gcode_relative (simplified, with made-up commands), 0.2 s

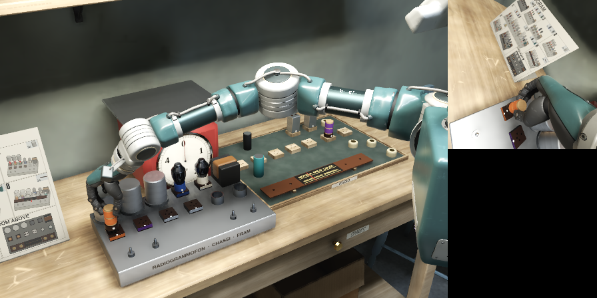R 762 -21 132, 0 -1 -100, 100 -9 0, 19, tips 16 27 125, 24 60 125, 5 61 125, -10 43 56, -22 42 51. Base. Camera 234 736 779, 26 -83 -49, -96 -28 -3

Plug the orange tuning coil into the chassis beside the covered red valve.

G91 G1 X-1.8 Y-4.2 Z-5.8 A-0.9 B0.9 C0.0 S3.8
